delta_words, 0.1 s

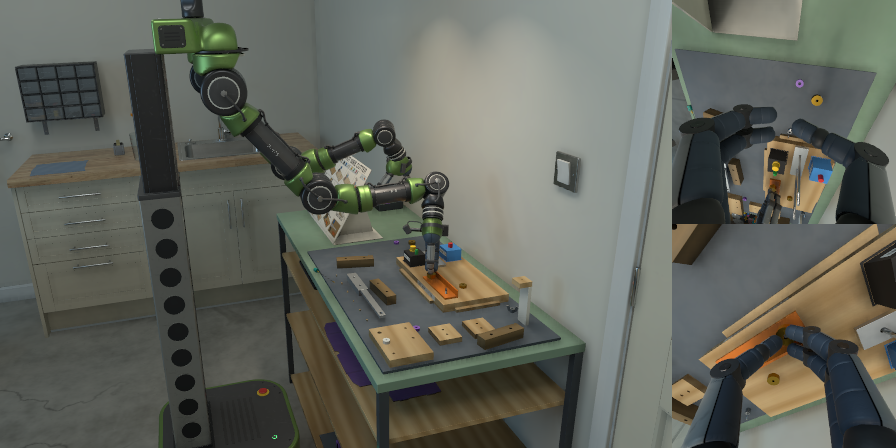R 256 701 1557, 0 100 -1, 21 1 98, 4, tips 0 -10 146, 12 10 147, -12 10 146. L 181 599 1913, -15 99 -4, 95 15 27, 15, tips 0 16 130, 12 -15 131, -12 -16 130. Base. Camera 778, -1 34 94, 100 3 0

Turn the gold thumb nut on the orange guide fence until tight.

R up 1 ccw 29t500501500i500501501m500500500 L left 1 open 1t500500500i500499500m500500500 B500500500
